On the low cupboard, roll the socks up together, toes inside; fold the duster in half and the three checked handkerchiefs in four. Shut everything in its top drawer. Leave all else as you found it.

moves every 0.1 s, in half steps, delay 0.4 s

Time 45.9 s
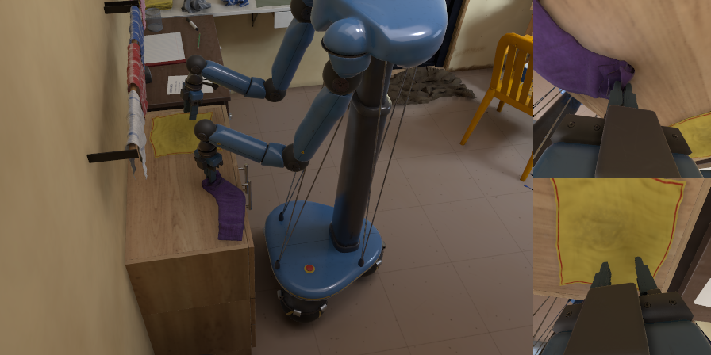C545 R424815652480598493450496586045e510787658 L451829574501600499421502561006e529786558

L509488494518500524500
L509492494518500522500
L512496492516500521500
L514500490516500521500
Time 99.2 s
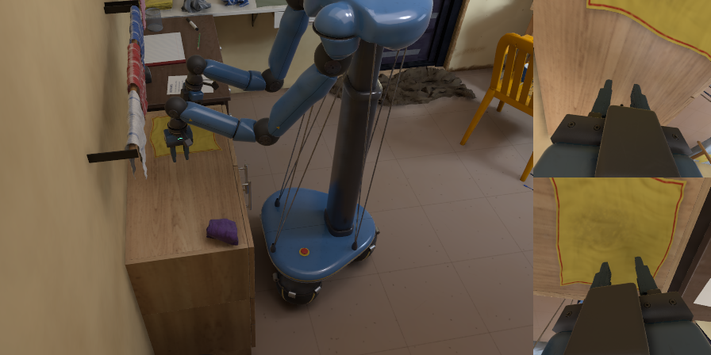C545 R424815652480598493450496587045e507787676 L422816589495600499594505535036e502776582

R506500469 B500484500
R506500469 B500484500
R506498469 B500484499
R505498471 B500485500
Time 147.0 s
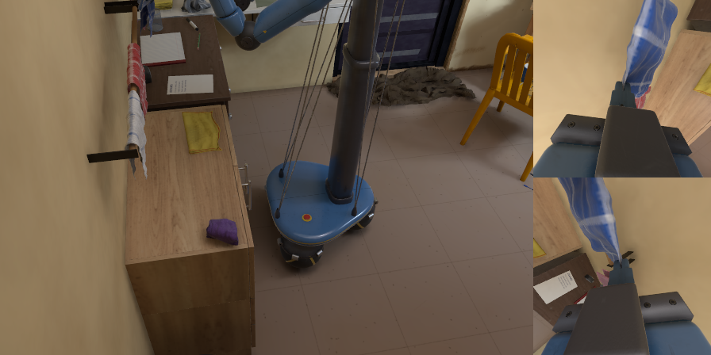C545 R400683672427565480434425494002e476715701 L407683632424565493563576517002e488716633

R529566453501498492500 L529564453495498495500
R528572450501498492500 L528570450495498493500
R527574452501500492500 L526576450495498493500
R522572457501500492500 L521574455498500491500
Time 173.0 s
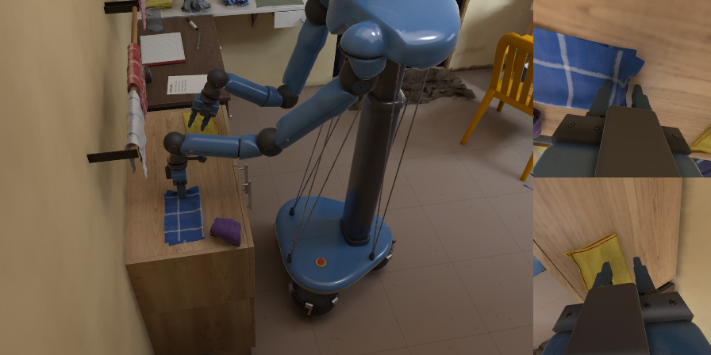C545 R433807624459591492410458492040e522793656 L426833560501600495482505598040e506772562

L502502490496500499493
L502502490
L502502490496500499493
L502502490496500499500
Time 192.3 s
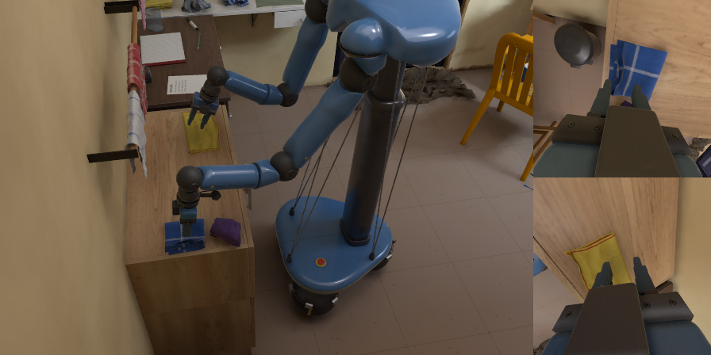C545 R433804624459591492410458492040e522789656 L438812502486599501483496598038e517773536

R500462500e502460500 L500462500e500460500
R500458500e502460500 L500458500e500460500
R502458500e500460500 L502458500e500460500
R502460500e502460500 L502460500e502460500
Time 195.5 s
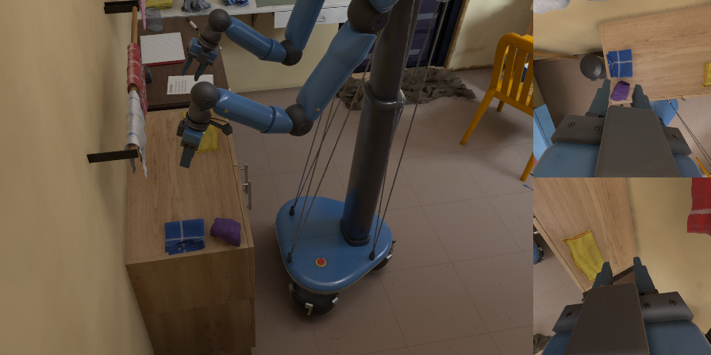C545 R433749623450586491415449488040e523743655 L443752517471595494512510599041e526735546

R499468494 L493464546483528505500
R497470493500500502500 L492466543481528504500
R497470493500500502500 L491468545481530504500
R498470491500500502500 L493470546481530504500
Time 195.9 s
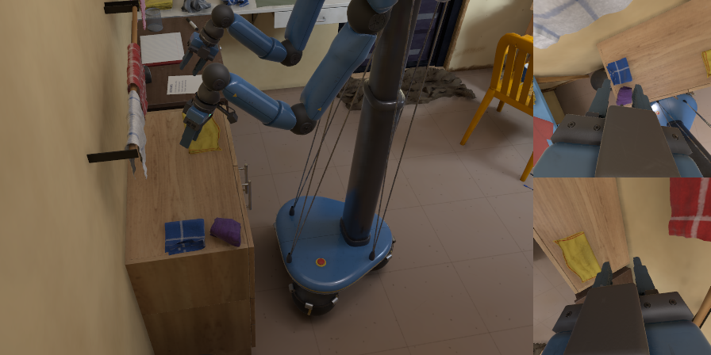C545 R432742622444582490419443486040e523743655 L444742527460591491531523592041e529738550

R498470491499500504500 L493470546480528506500
R498468491499500506500 L493468546480528508500
R498466491497500507500 L491468545480528510500
R496468491496500509500 L489470545479528512500
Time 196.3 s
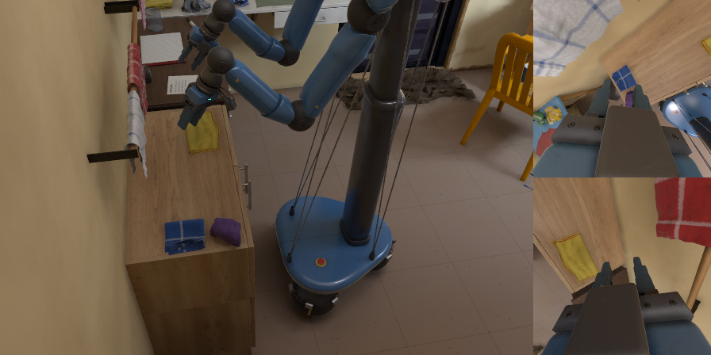C545 R432734620441580489421440486040e520742653 L442734538452587489551538577041e528738555

R494468491496500509500 L490470543479528512500
R492468488497500507500 L492470541480526510500
R492466488497500507500 L491470537480526510500
R492466490496500509500 L492468533480528510500
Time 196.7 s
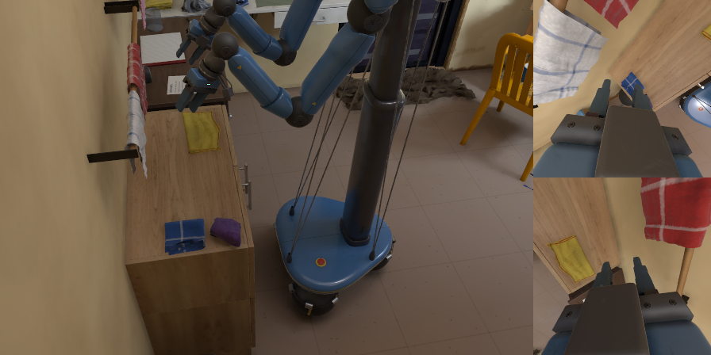C545 R431727618438577488424436487040e517740650 L441727548444582487563552557041e527738559

R492466490497500507500 L492466531482526511500
R488466488498500502500 L490466529487520506500
R484466487498498498500 L485466526492512499500
R470462484500498492500 L470462519499506494500
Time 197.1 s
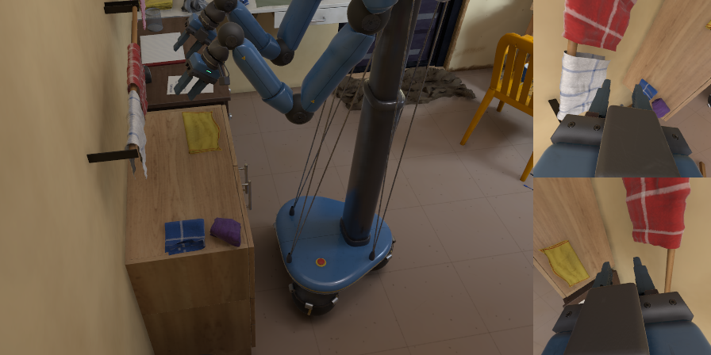C545 R430720616433573486428431488040e514739649 L439720557435575487568565534041e528738563

R456460484501500486500 L452460515504504489500
R447460480501500486500 L439460511505502487500
R441462479501498486500 L433462508505500487500
R442468483503498484500 L436468504503500484500
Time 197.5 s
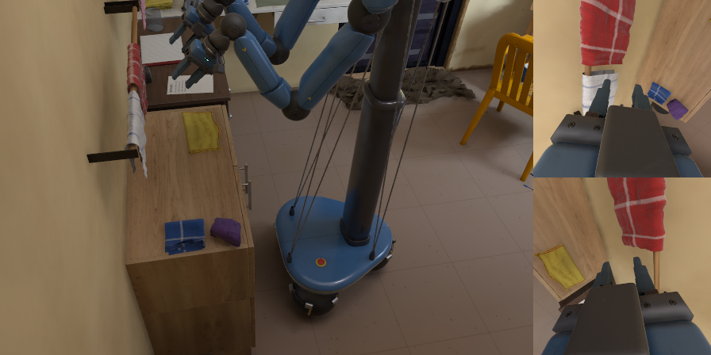C545 R427713613431571484430429489040e509736645 L436713564430571489569570516041e524736566

R448474486503500484500 L441474501503500482500
R456486487503500484500 L451486499503502482500
R459494490503498484500 L458494494503502484500
R463500493503498484500 L463500493503500484500
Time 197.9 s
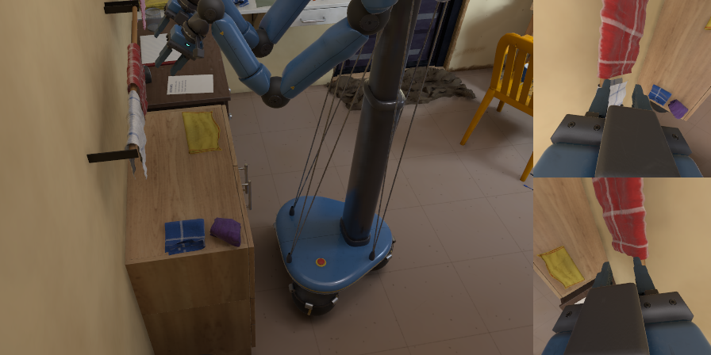C545 R418705609438577484424436489040e494723639 L426705566436577492575564516041e507723567

R463502493503500484500 L463502493503500482500
R465504493504500480500 L465504493504502480500
R469504494504498478500 L469504494504502480500
R474504495504498478500 L474504495502500478500
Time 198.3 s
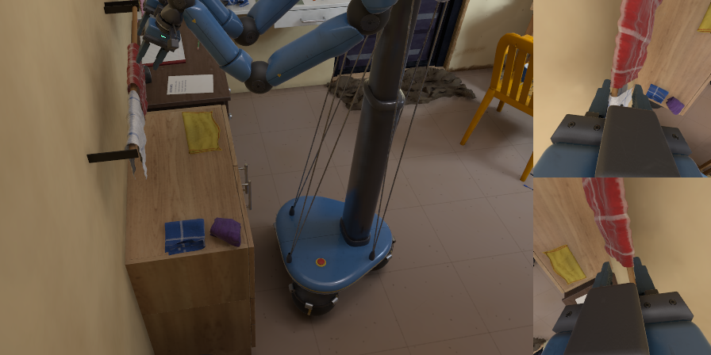C545 R406701606449585486416447487040e483710637 L413701566447585494583553517041e496710566

R480504496506500479500 L480504496503500476500
R488506498506500477500 L488506498503500476500
R496510499506500477500 L496510499503500476500
R502512502506500477500 L502514500503500476500
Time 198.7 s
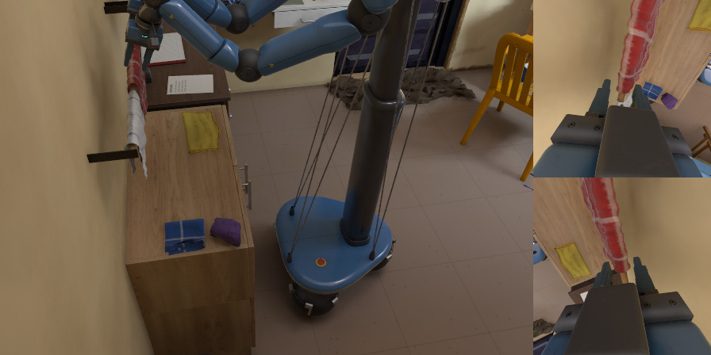C545 R397702604464592489409462484040e475699636 L404702565462592498591538518041e488698564

R504514503508500477500 L504514499501500476500
R504514503508500477500 L504514499500500478500
R504514501508500479500 L504512501500500480500
R504508501504500489500 L504508501500500488500
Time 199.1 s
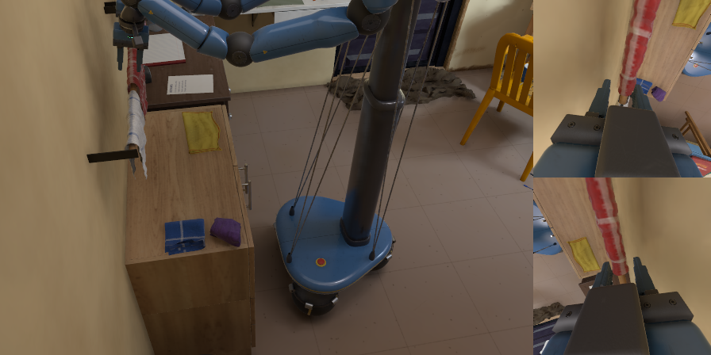C545 R394704604481598493404480483040e470686635 L401704564480598499596519518041e483685563

L502502500501500496500
hold
hold
L502498500
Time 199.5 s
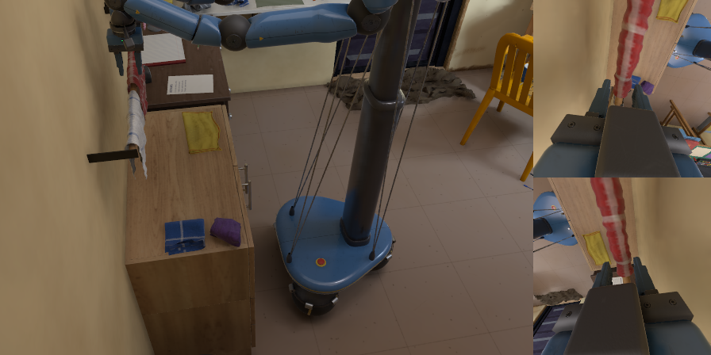C545 R394708604498600500402498482040e466672634 L402708564498600500598502519041e479671563

hold
R498506500500500500504 L500506500500502500503
R498520500500500498500 L500520500
R498530500 L502530498
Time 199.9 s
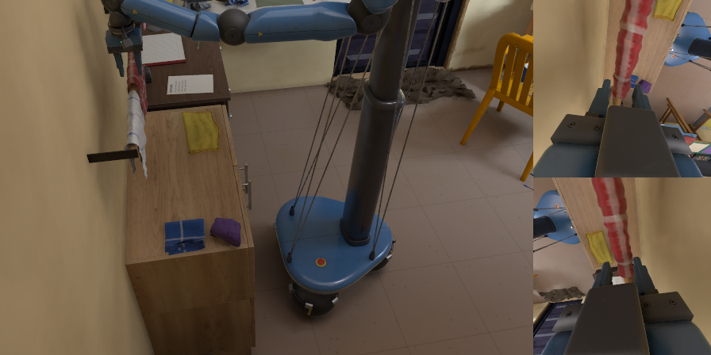C545 R395708604499600500402499482040e466671634 L402708564500600500598500519041e479669563

R500534502 L502534498
R500532500 L500532500
R500526500 L500526500
R502516500 L502518500
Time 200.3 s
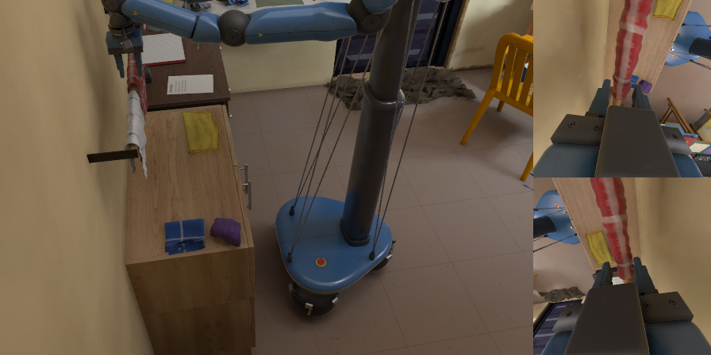C545 R394710604500600500402500482044e466671634 L402710564500600500598500518041e479670563

R502506500
hold
R502498500500500500497 L502498500500500500497
R502498500500500500496 L502498500500500500496
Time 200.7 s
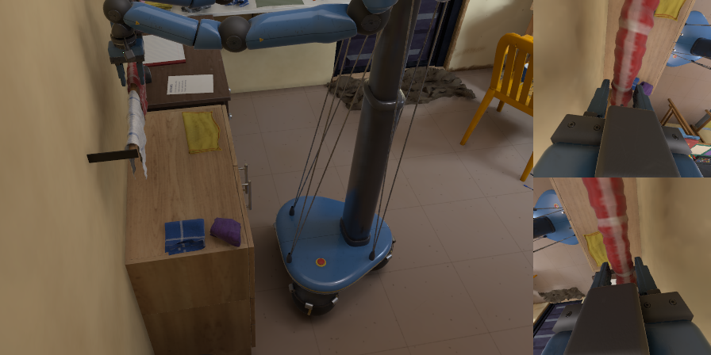C545 R394717604500600500402501482044e467674634 L402717564500600500598500518044e480675563

R500500500
R500500500 L500500500500500500497
R500498500500500500497
L500498500500500500497
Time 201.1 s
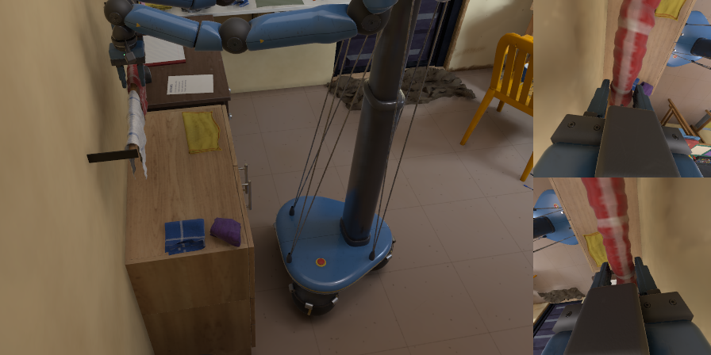C545 R394718604500600500402500482044e467675634 L402718564500600500598500518044e480675563

R502498500500500500497
L502498500500500500497
R502500500500500500497
R500500500 L502500500500500500497
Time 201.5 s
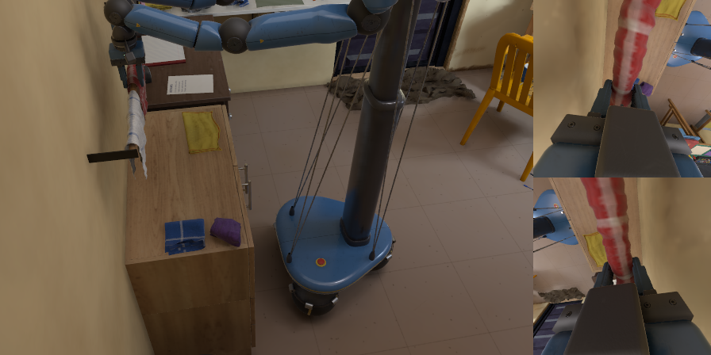C545 R394718604500600500402501482037e467674634 L402718564500600500598500518034e480675563

R500500500500500500497
L500500500
hold
R504498501 L504498501
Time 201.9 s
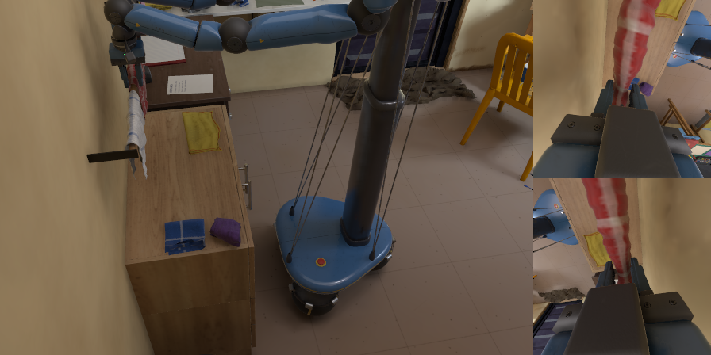C545 R394718604501600500402501482031e467675634 L402718564500600500598500518028e480675563

R508498501 L508498501
R506496501 L506496501
R502492500500500500497 L502492500500500500497
R498494500 L498492500
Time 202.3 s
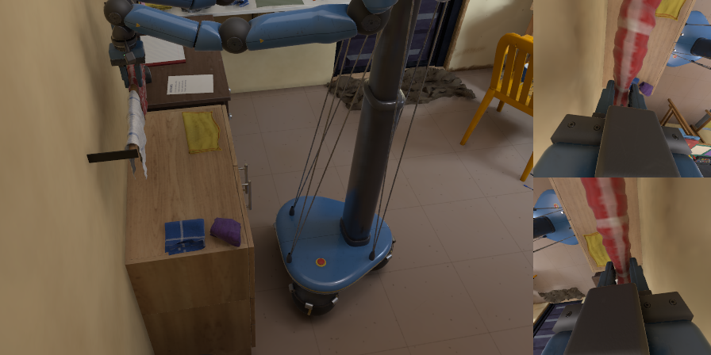C545 R394718604501600500402501482028e467674634 L402718564500600500598500518028e480675563

R496498499 L496498499
L496500499500500500497
R498498500500500500497
L500498500500500500497
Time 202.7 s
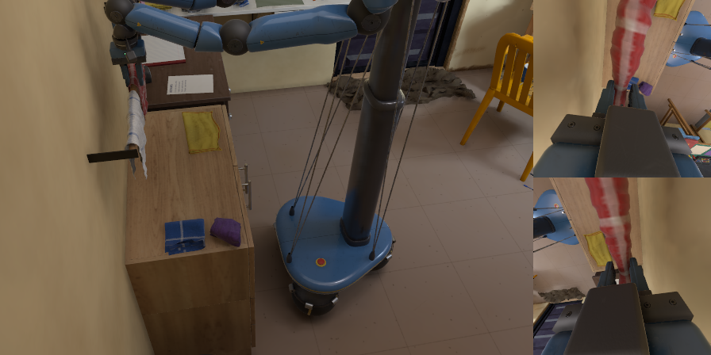C545 R395717604500600500402500482028e467676634 L403717564500600500598500518028e480677563

R502498500500500502497
hold
L502500500500500500497
R502498500500500498497 L502496500
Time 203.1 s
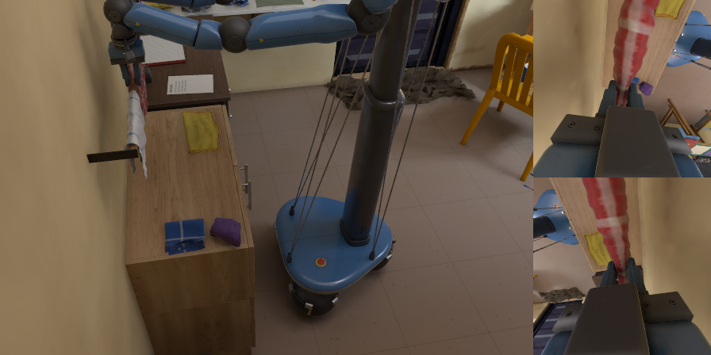C545 R394717604501600500402501482022e467674634 L402717564500600500598500518021e480675563

R500494500 L500494500
R500492500500500500500 L502492500
R500488500 L502490500
L502492500
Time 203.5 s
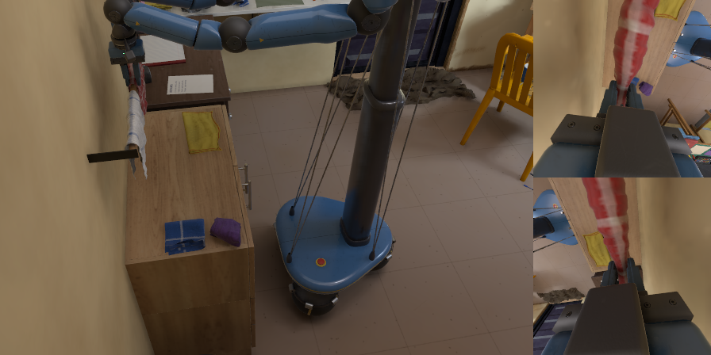C545 R394717604500600500402500482020e467675634 L402717564500600500598500518020e480675563

R502490500 L502492500
R502490500 L502492500
R502492500 L502492500
R500496500 L502496500500500500497
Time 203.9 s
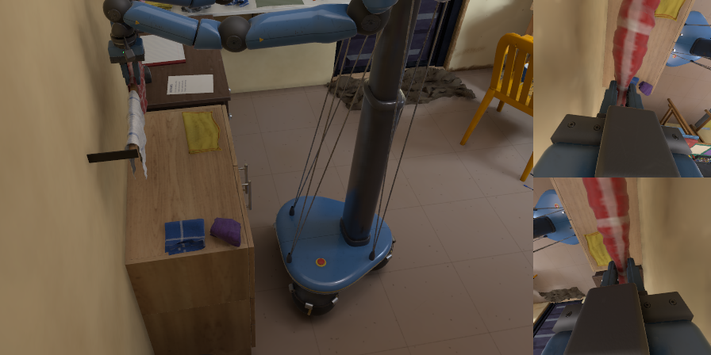C545 R394716604501600500402501482020e467673634 L402716564500600500598500518020e480674563

R500498500500500500497 L500498500
R500496500 L500498500
R502496500 L500496500
R502496500 L502496500
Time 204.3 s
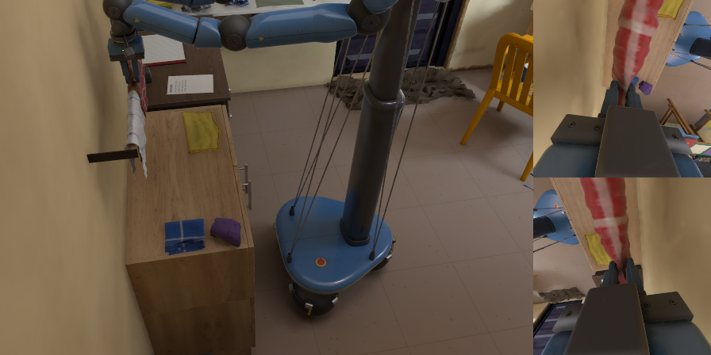C545 R394714604500600500402500482017e466673634 L402714564500600500598500518018e480673563

R502496500500500500497 L502494500500500500497
R500496500
R500496500500500500497 L500496500500500500497
R500494500 L500496500
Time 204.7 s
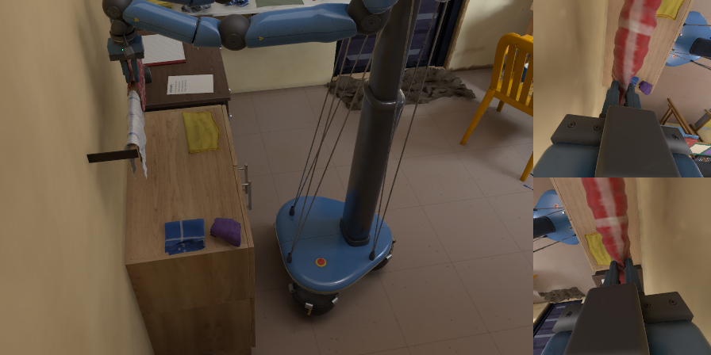C545 R394714604500600500402500482014e466673634 L402714564500600500598500518015e480673563

R500494500500500500497 L500494500500500500497
R500494500 L500492500
R500494500 L500492500
R500492500 L500488500500500500497
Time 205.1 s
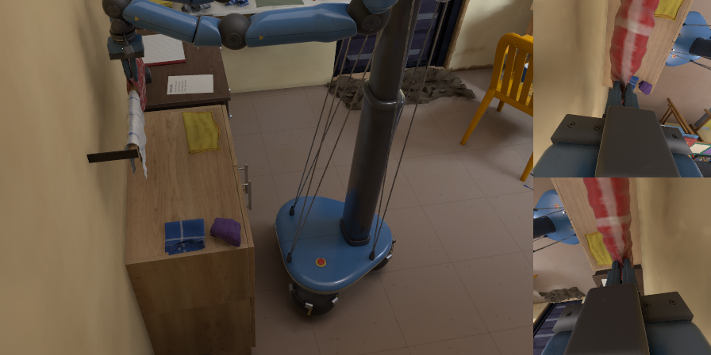C545 R394713604500600500402500482007e466672634 L402713564500600500598500518009e480672563

R500490500 L498488500
R500492500500500500496 L500492500
L502496500500500500508
hold
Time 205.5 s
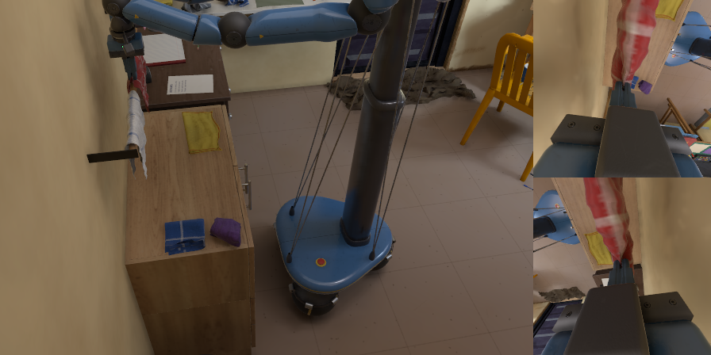C545 R394711604500600500402500482003e466671634 L402711564500600500598500518003e479671563

R502498500500500500508
hold
hold
R500500500
